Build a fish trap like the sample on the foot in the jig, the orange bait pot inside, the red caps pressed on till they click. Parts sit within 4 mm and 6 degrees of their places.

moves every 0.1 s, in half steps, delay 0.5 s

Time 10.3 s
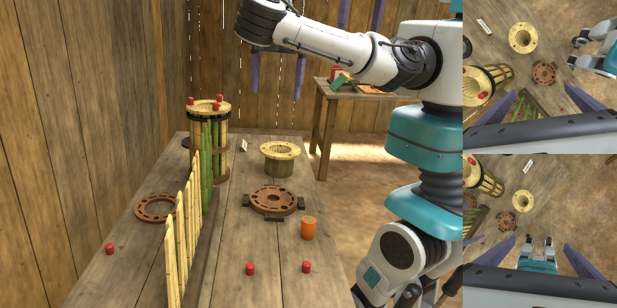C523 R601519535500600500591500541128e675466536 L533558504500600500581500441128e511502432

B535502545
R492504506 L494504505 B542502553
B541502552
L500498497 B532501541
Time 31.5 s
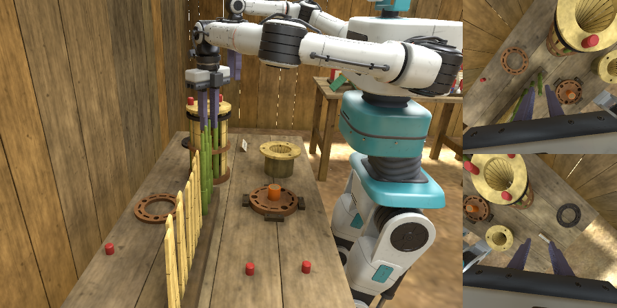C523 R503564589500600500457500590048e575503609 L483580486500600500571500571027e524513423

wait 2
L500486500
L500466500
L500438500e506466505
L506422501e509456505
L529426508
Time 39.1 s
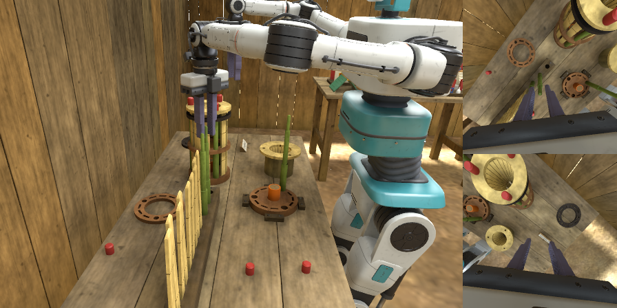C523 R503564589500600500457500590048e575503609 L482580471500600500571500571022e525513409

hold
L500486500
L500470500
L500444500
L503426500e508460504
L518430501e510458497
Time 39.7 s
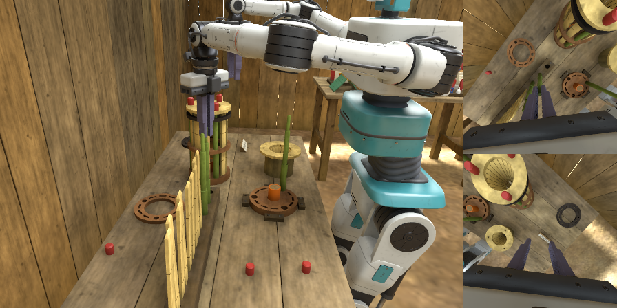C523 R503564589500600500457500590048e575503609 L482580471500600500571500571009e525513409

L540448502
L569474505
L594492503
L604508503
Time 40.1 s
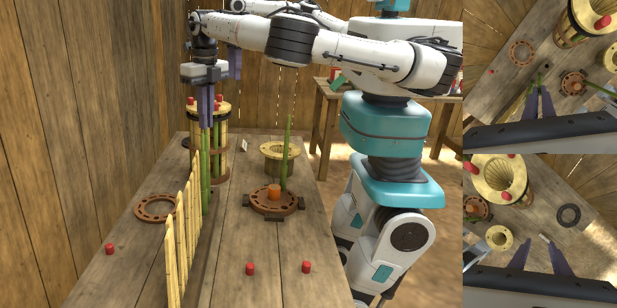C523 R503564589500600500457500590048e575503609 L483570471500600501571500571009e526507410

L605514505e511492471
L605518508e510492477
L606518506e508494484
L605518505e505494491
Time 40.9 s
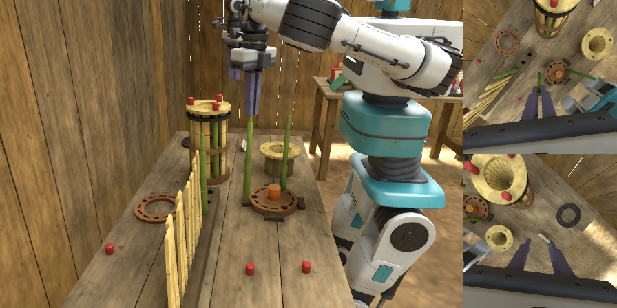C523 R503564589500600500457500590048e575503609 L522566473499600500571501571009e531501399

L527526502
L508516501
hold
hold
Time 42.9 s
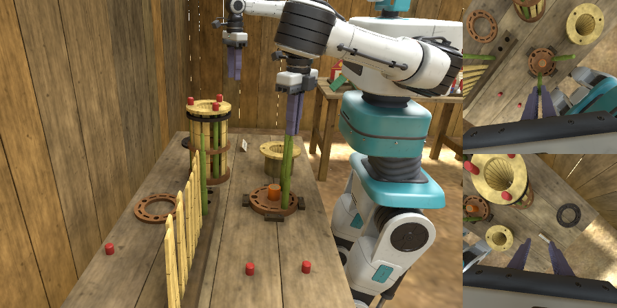C523 R503564589500600500457500590048e575503609 L543581475500600501571500571009e529505401

L500502500500500500519
hold
hold
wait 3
L500492500
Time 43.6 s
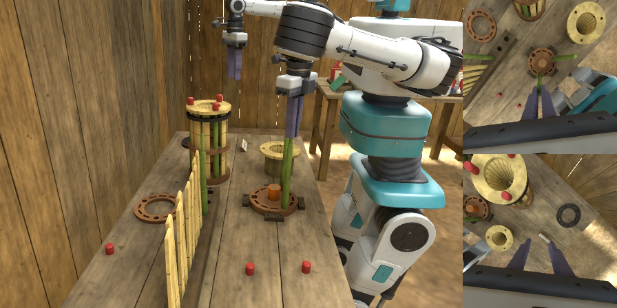C523 R503564589500600500457500590048e575503609 L543581475500600500571500571009e529506401

L500480500
L500462500e508474494
L500442500
L486440495
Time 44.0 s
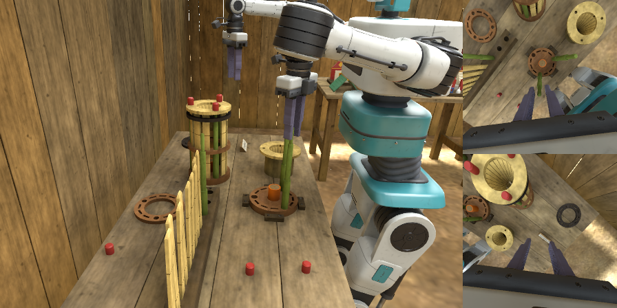C523 R503564589500600500457500590048e575503609 L543582475500600500571500571028e529506401

L460454488
L433472481
L412486474
L401496470
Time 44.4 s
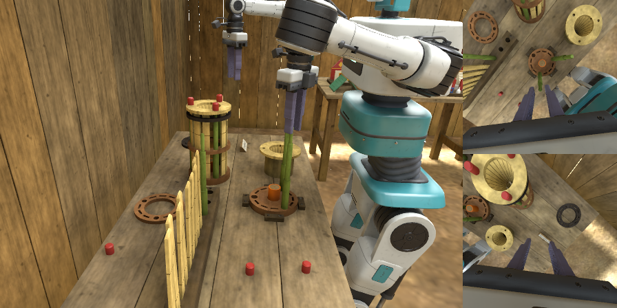C523 R503564589500600500457500590048e575503609 L543572475499600501571500571028e530501400

L398500470e504512482
L400500471e501508492
L398500470e499508498
L398502470
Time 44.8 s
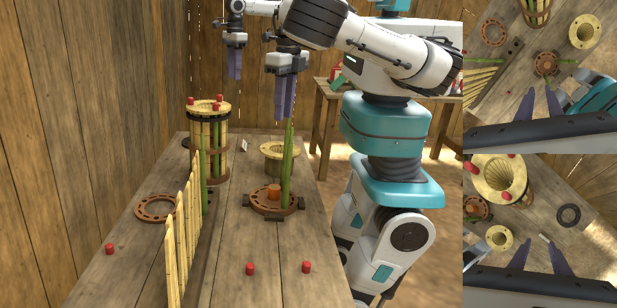C523 R503564589500600500457500590048e575503609 L530566471500600501571499571028e532501395

L397502471
L401502473
L406506474
L427516481
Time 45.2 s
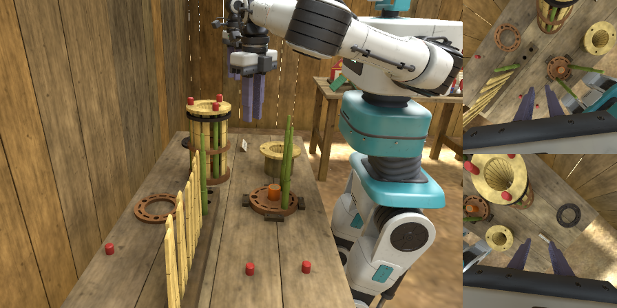C523 R503564589500600500457500590048e575503609 L508566464501600501571499571028e532504393

L457532490
L480542497e497512502
L494546499
L500540500
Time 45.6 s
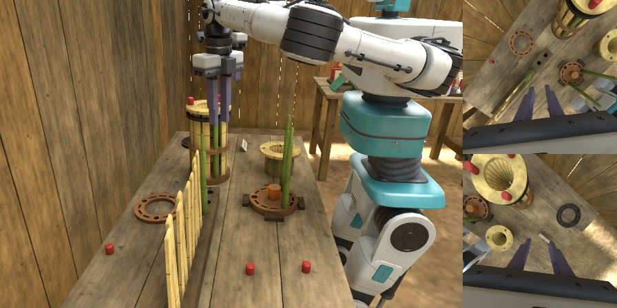C523 R503564589500600500457500590048e575503609 L487567458501600501571499571028e530507397

L500536500
L500524500
L500510500
L500502500
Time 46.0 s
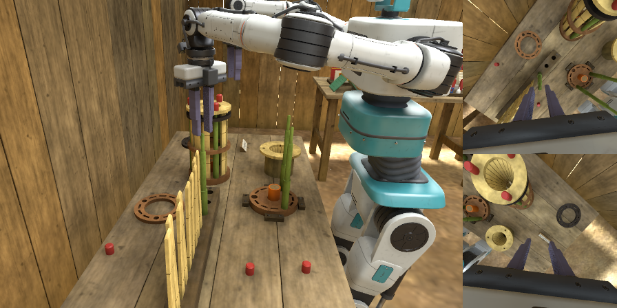C523 R503564589500600500457500590048e575503609 L481576456500600500571500571028e529510398

hold
L501500502500500500472
hold
hold
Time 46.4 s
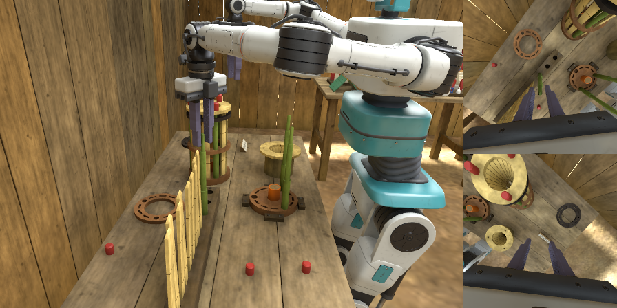C523 R503564589500600500457500590048e575503609 L481580456500600500571500571028e529513398

hold
hold
hold
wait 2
L500486500
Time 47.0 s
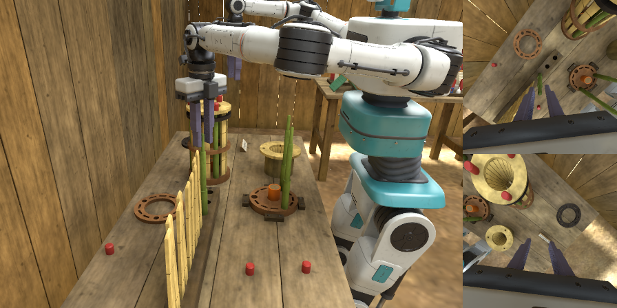C523 R503564589500600500457500590048e575503609 L481580456500600500571500571009e529513398

L500468500
L500440500
L502424503
L517432515e504462512
L536452530
L558478549
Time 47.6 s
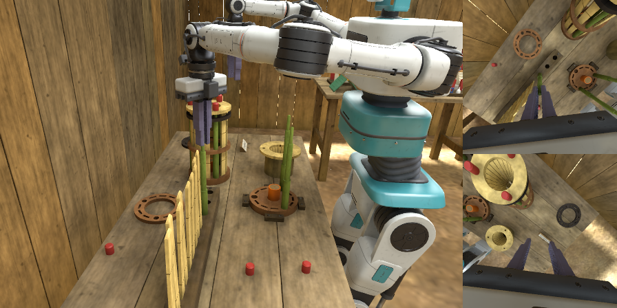C523 R503564589500600500457500590048e575503609 L481579456500600500571500571009e529512398

L573498565
L581514569
L581518569
L581522569e493492533
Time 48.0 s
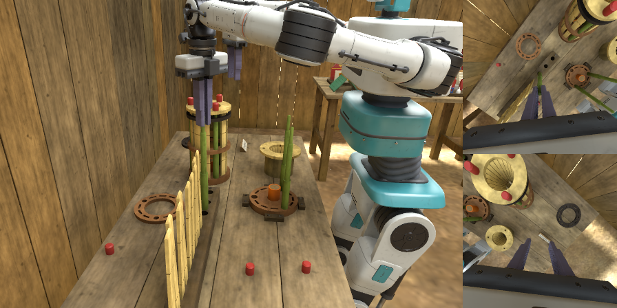C523 R503564589500600500457500590048e575503609 L484565459500600500571500571009e530505399

L581522569
L576524565
L567528557
L544528537
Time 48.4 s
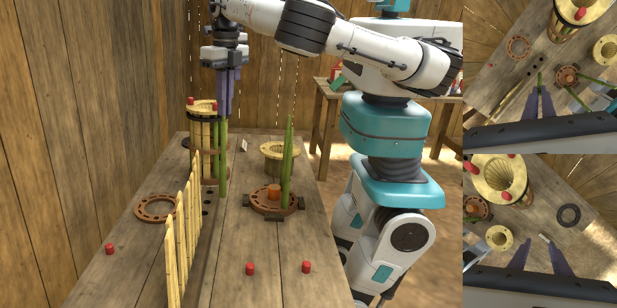C523 R503564589500600500457500590048e575503609 L499565472499600500571501571009e529504404

L521526517
L506516505
hold
hold
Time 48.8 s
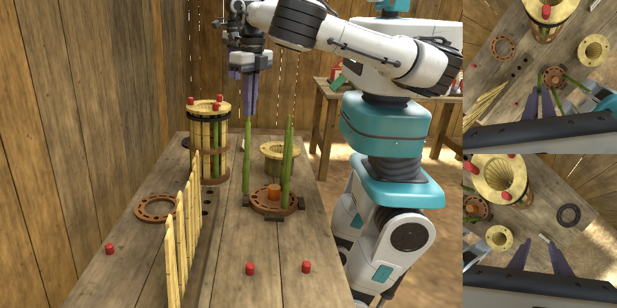C523 R503564589500600500457500590048e575503609 L516570487499600500571501571009e527503413

L500500500
hold
hold
hold
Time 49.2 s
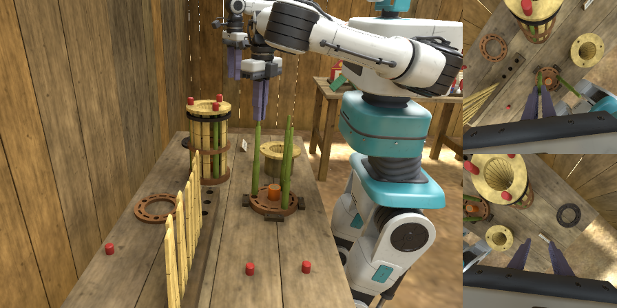C523 R503564589500600500457500590048e575503609 L521574490500600501571500571009e526505415

L498508501
L498514501
L498518501
L500518500
L500518500
L500516500
L500514500
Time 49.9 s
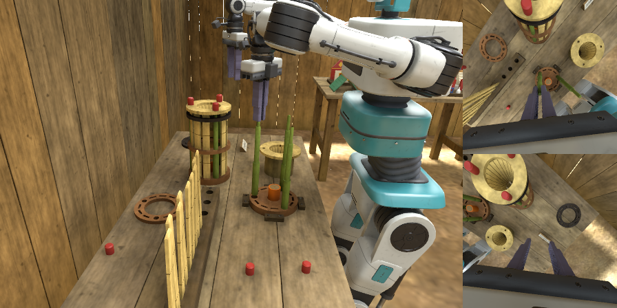C523 R503564589500600500457500590048e575503609 L521575491500600500571500571009e526506415

L500512500
L500508500
hold
hold
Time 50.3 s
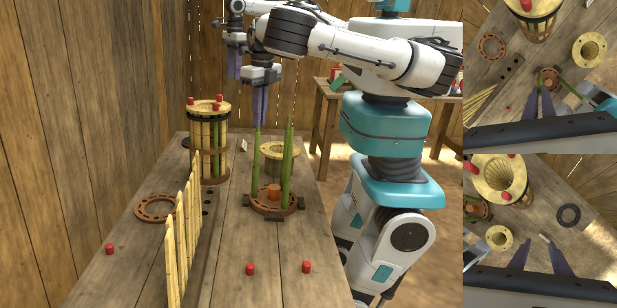C523 R503564589500600500457500590048e575503609 L520579491500600501571500571009e525508415

L500500500500500500519
hold
hold
hold
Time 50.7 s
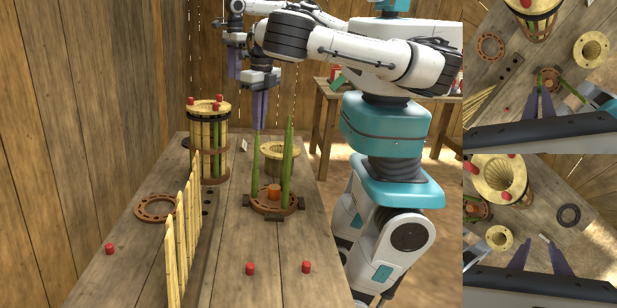C523 R503564589500600500457500590048e575503609 L521581491500600500571500571009e525509416

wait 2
L500494500
L500480500
L499458498
L499440498500502500500e509466498
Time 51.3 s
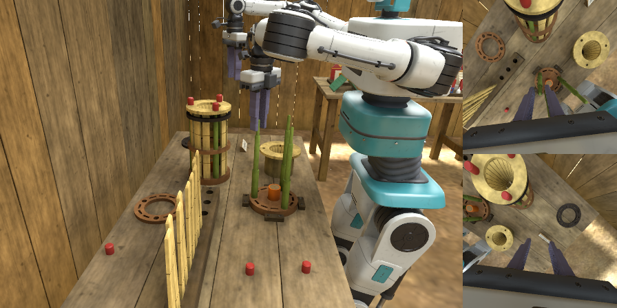C523 R503564589500600500457500590048e575503609 L521581491500600500571500571028e525509416

L493440485500508500520
L478454459500520500500
L463470433500530500500
L455486416500534500500
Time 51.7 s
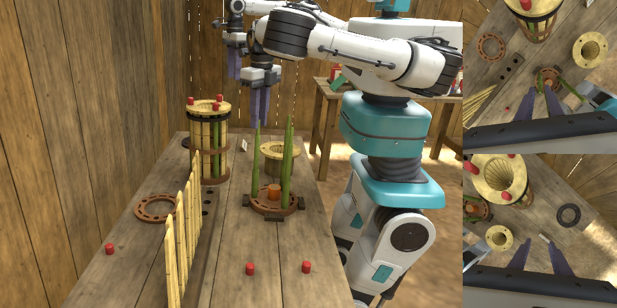C523 R503564589500600500457500590048e575503609 L520575490500600501571500571028e526507415

L453494410500536500500
L452496408500538500500e522510430
L450498410497538500500
L450498410497538500500
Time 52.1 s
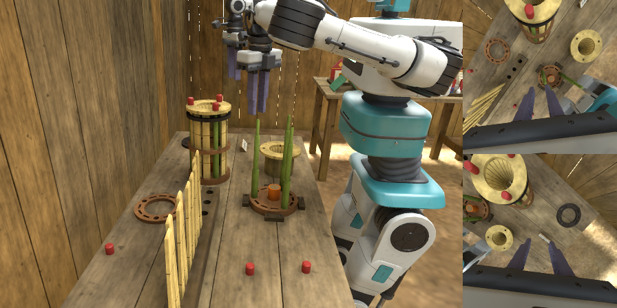C523 R503564589500600500457500590048e575503609 L515566480499600501582500558037e528503408

L451498407498538501500
L451498407498538501500
L452498408498538501500
L450496410498538501500e523504464
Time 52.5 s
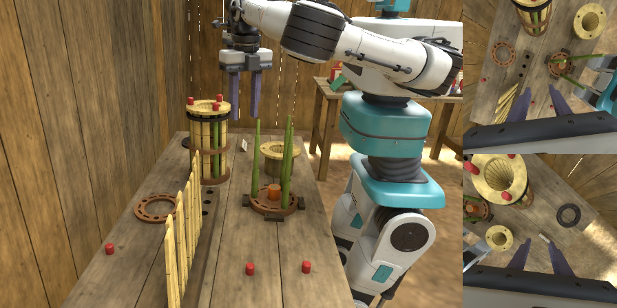C523 R503564589500600500457500590048e575503609 L506565463500600501593500536048e532506392

L452496411498536501500e521500471
L454498414500536500500
L461498427500528500500
L472498451498514501500
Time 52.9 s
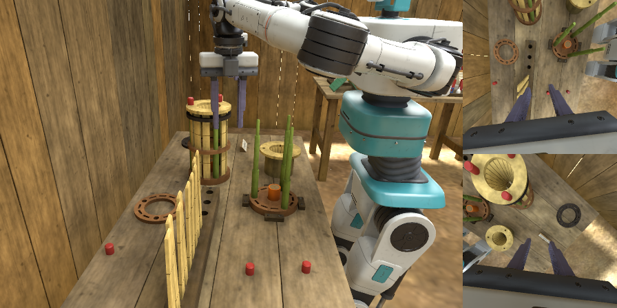C523 R503564589500600500457500590048e575503609 L494565440500600501600500505048e538510381

L485500474
L494500489498502501500
hold
hold
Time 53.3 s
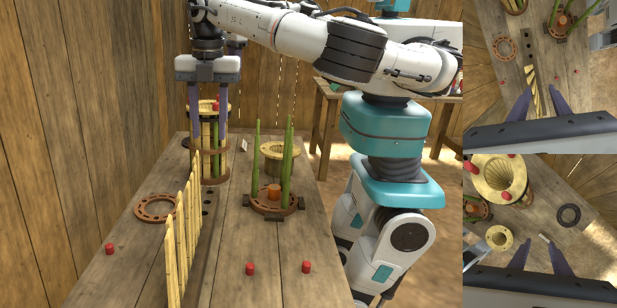C523 R503564589500600500457500590048e575503609 L485564424501600501599499484048e541511376

hold
B500500495
B501500481
R501500502 L500500503 B503500463
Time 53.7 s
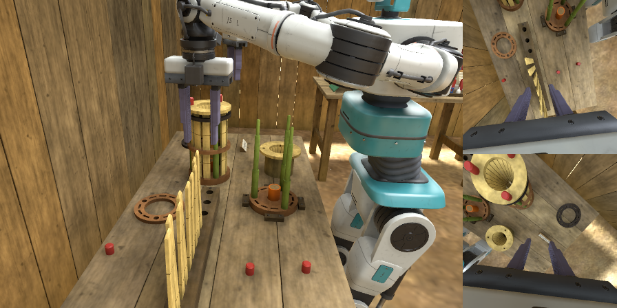C523 R503564589500600500457500590048e575503609 L483564420500600500598500481048e542511375

L499500506 B504500449
R501502504 B504500445
B503500452
B502500467
B501500485
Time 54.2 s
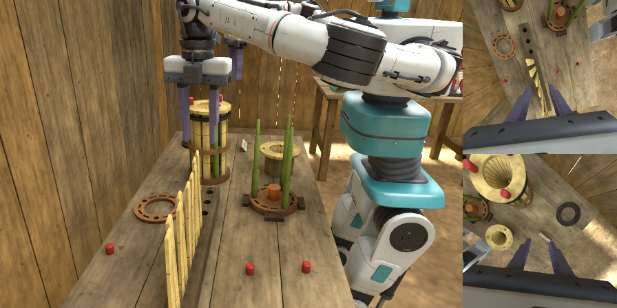C523 R507564593500600501460500592048e581503612 L481564425500600500597500478048e535511380

R496500495500500500500 L499500496
R498500497
hold
hold
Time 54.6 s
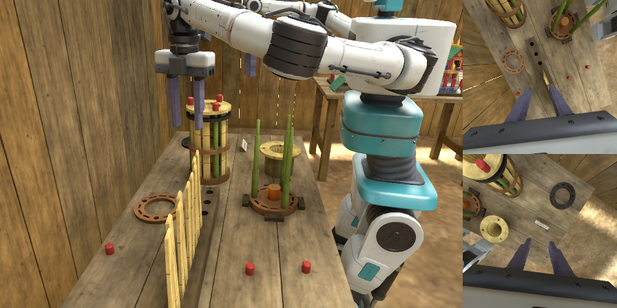C523 R523564610500600500475500597048e599503616 L472564448500600500593500463048e520511393

hold
hold
hold
L498514504
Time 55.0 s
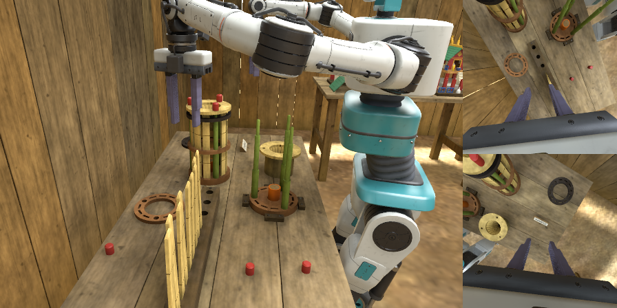C523 R524564610500600500476500597048e599503616 L472564449500600500593500462048e520511393

L493530511500502500500
L487558520
L484580528500504500500
L480594530500504500500
L480598533500504500500e485534529
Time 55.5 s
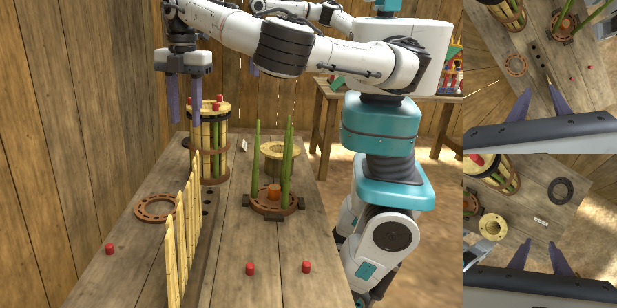C523 R524564611500600500476500597048e599503616 L471565449500600500593500462048e520512393

L480600533501506502500
L478600534501506502500
L478600534501504502500
L478600534501504502500
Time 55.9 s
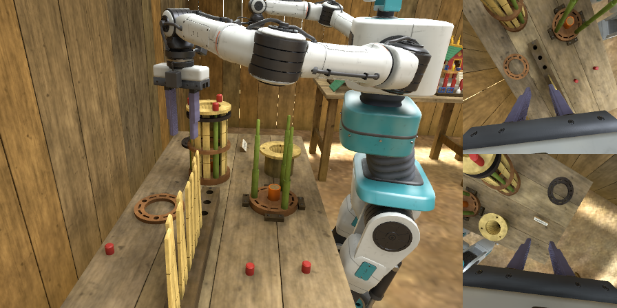C523 R524564611500600500476500597048e599503616 L468581455501600500591499460048e516518398

L480600533501506502500e489546551
L480600533e491542557
L480594530500504503500
L482586526500504503500
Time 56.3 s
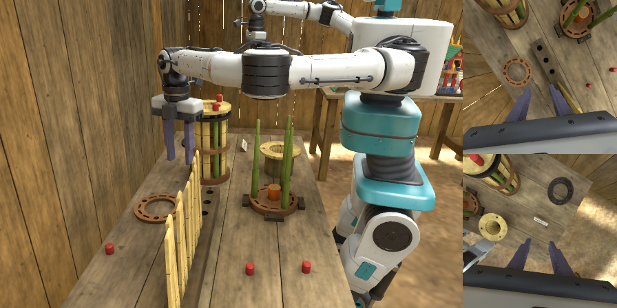C523 R524564611500600500476500597048e599503616 L464600461501600500590499456048e513527407

L488566517
L493542508
L497518502
hold
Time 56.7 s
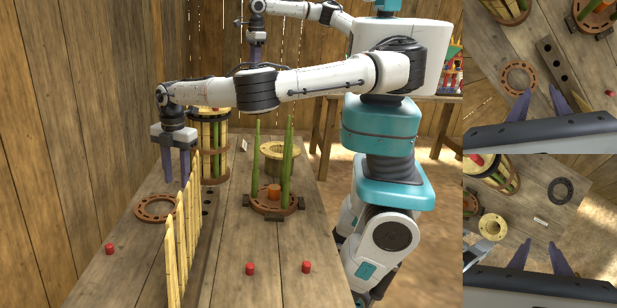C523 R524564611500600500476500597048e599503616 L460622468501600500589499454048e511538419

hold
hold
hold
L500500500
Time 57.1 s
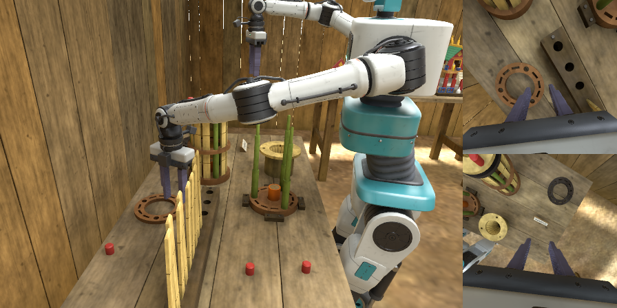C523 R524564611500600500476500597048e599503616 L458635471500600500588500452048e512544426

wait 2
L500510500
L500522500
L500536497
L500542497500502500500
L500538500
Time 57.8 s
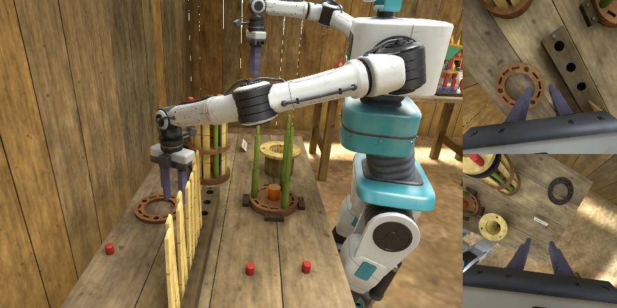C523 R524564611500600500476500597048e599503616 L458635472500600500588500452048e512544425

L500530500500500500500
L498524501
L499520498
hold
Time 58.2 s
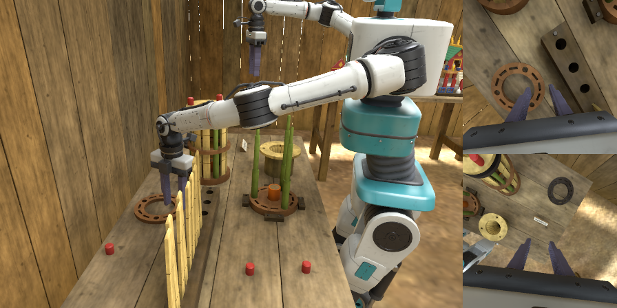C523 R524564611500600500476500597048e599503616 L458642471500600500588500452048e513548428

L500502500
L500500500500500500470
hold
hold
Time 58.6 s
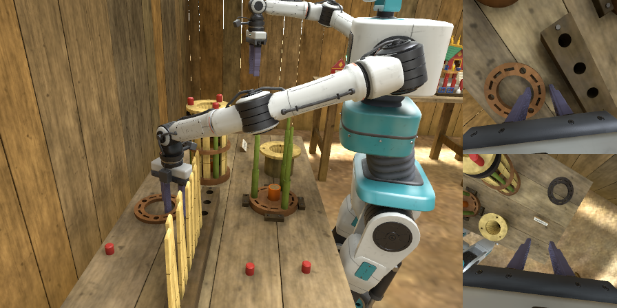C523 R524564611500600500476500597048e599503616 L458648471500600500588500452047e514551431

hold
hold
hold
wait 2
L498486501
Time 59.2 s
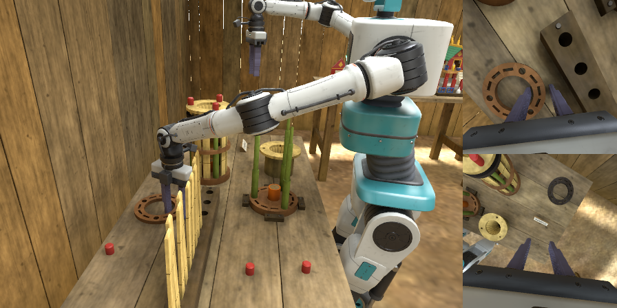C523 R524564611500600500476500597048e599503616 L458648471500600500588500452033e514551431

L501470502
L510442503500496500500
L522422503500494500500e487448447
L535408506500492500500
L549408508502492499500
